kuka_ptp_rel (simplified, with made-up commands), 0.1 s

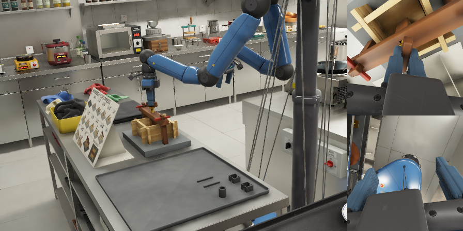R joints 20 -21 140 0 -104 -1, 324 -302 200, 24 -8 -97, -32 -95 0, 94. L joints -11 30 81 0 -111 -167, 594 120 207, 0 0 -100, -5 100 0, 13. Torso joints 834. Base. Camera -110 1787 719, 32 -90 -31, -95 -31 -7

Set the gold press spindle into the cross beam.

L: PTP_REL {A1 0.02, A2 -0.05, A3 0.10, A4 0.01, A5 -0.03, A6 0.00}
L: GRIP(50.3)
